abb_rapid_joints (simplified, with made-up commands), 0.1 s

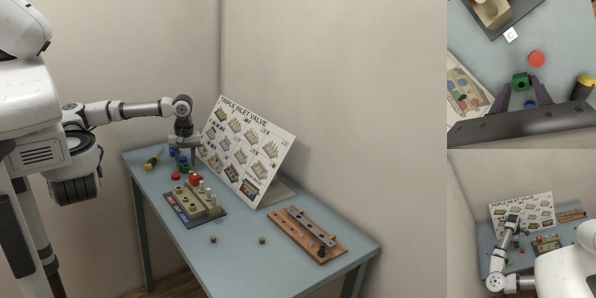R joints -86 93 83 116 85 95 80, 625 206 37, 0 0 -100, -94 34 0, 45. Torso joints 545. Base. Camera 208 -750 646, 46 75 -47, 86 -51 1
MoveAbsJ [-86.2,92.7,83.1,116.2,84.6,95.2,79.7], v10, fine, tool0;
g_MoveTo 44.9;
Set_torso [545.4];
Set_base [0.0,0.0,0.0];

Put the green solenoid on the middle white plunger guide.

MoveAbsJ [-86.2,92.3,83.5,115.9,84.8,95.0,80.0], v40, fine, tool0;
Set_base [-0.1,0.2,0.0];
